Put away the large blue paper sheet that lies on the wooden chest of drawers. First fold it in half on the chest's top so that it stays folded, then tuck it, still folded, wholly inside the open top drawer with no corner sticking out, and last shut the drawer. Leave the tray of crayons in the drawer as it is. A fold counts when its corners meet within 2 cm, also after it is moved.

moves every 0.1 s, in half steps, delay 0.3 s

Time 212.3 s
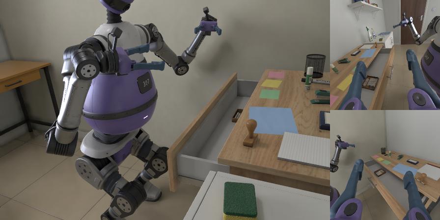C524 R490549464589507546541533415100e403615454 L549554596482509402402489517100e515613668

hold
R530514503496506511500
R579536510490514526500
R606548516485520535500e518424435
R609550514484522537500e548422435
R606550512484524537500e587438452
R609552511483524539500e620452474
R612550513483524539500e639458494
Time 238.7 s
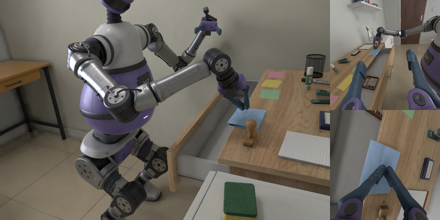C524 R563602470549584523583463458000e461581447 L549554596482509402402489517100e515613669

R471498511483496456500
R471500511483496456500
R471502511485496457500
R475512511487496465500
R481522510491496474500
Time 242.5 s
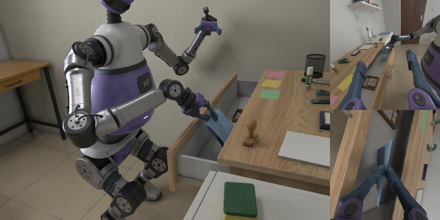C524 R541620481573565520568435466001e427599441 L549554596482509402402489517100e515613669

R551516474497498489500
R548514476498498492500
R539516480500498496500
R513524493505500507500
R486530508510500519500
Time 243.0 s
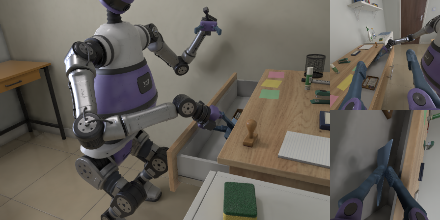C524 R555626474580557519560426469001e432601444 L549554596482509402402489517100e515613669

R474532513513500526500
R473532512515500527500
R472534514516500529500
R474532513514500528500
R484518507508500518500
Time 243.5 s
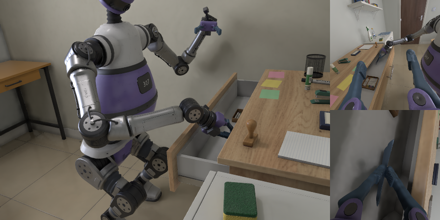C524 R554634475570567526571440464001e437601445 L549554596482509402402489517100e515613669

R494506503503500506500
hold
R500500500
R501500498500500500540
R500500500500500500540
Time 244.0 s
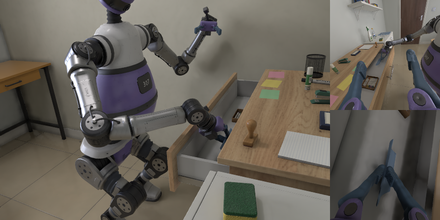C524 R550639477560574530579453460001e438601445 L549554596482509402402489517100e515613669

R500500500500500500540
R500500500500500500540
R500500500500500500529
hold
hold
hold
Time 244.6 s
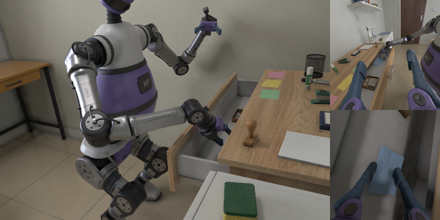C524 R550639476560574530579453460049e438601445 L549554596482509402402489517100e515613669

R497498501
R488484505503500506500
R476468510506500510500
R471448511504500509500
R472434514
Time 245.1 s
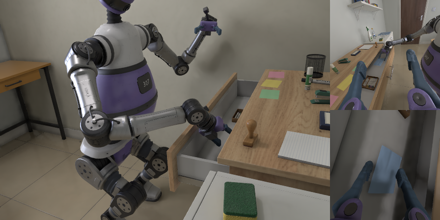C524 R549638477559574531579454460060e438600445 L549554596482509402402489517100e515613669

R474422513
R474416513
R474414513
R479420513501498498500
R487452507
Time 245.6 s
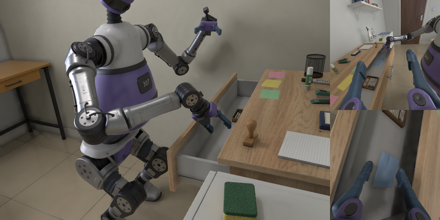C524 R542621480556577532581459458060e435593440 L549554596482509402402489517100e515613669

R496486503500500500500
hold
hold
R455502514500500504460
R409506527500500509460
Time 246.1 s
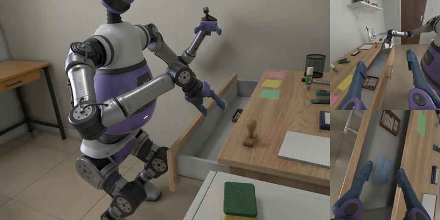C524 R538607482556576532581458459060e435589438 L549554596482509402402489517100e515613669

R393506531500502509460
R399514533500502509460
R422540525499500506462
R451564514497500498500
R482580504495500493500
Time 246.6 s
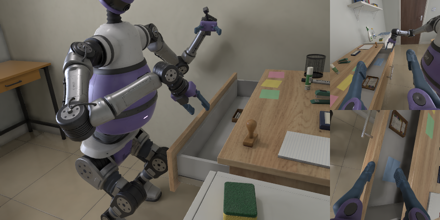C524 R520609488552579531582462458025e421587434 L549554596482509402402489517100e515613669

R505580496494500490500
R522560489494500490500
R532532484496500491500
R539514480495500493500
R545504477495500493500
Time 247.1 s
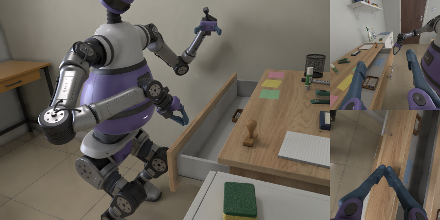C524 R512627490556578528581457459000e411592436 L549554596482509402402489517100e515613669

R562500468496500491500
R573498461496500491500
R574498462496502491500
R573498461494502490500e543504506
R572496462495500488500
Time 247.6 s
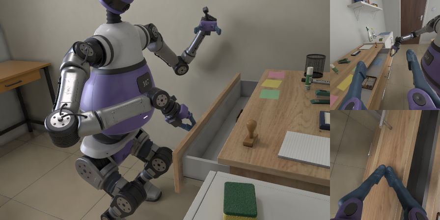C524 R522630485561575526578450461000e416594438 L549554596482509402402489517100e515613669

R573496461495500488500
R573496461494502490500
R572494462494502490500
R565494466496502491500
R557494468496502491500
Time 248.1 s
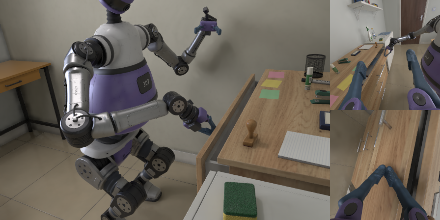C524 R541630475567571523573442464000e429596440 L549554596482509402402489517100e515613669

R544492474
R533492482498500495500
R528492483
R525492484
R519492487497502496500
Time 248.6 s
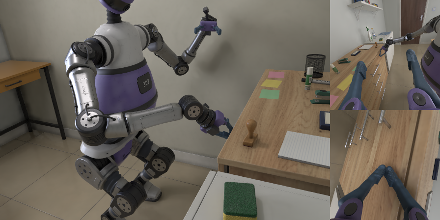C524 R554630469571568520570438465000e436597443 L549554596482509402402489517100e515613669

R519492487
hold
hold
R497490498
R474490509
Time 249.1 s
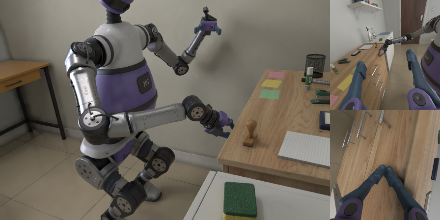C524 R556630468571567520570437466000e438597443 L549554596482509402402489517100e515613669

R451496521
R450496524
R469498515
R490500506
hold
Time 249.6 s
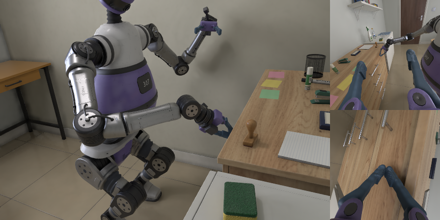C524 R549629470572566519568435466000e430597441 L549554596482509402402489517100e515613669

hold
R474484513503500506540
R449470529508500511540
R440464533508500514540
R442466534507500516540
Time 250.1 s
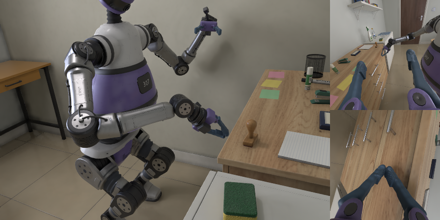C524 R546628472572567519569436466000e428596440 L549554596482509402402489517100e515613669

R442464534508500514540
R444468530507500513500
R466482520504498509500
R489494508
hold
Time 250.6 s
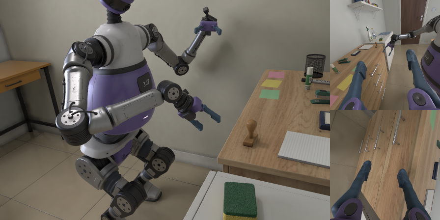C524 R530619481563574524576448461080e422591436 L549554596482509402402489517100e515613669

hold
hold
hold
hold
hold
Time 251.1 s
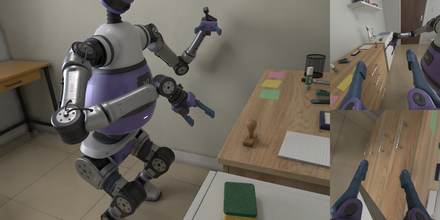C524 R527617483561575526578450461080e421590436 L549554596482509402402489517100e515613669

hold
hold
hold
hold
hold
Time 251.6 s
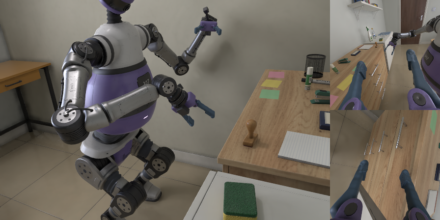C524 R527617483561575526578450461080e421590436 L549554596482509402402489517100e515613669

done
